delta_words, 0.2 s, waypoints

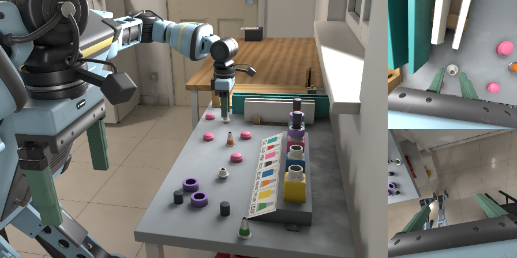R -155 245 398, 0 100 0, -23 0 -97, 110. L 82 472 1193, 0 100 -1, -24 -1 -97, 36. Base. Camera 515, -2 41 91, 100 5 0

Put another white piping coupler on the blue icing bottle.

R right 0 L down 3 near 1 tipaway 0 B500500500
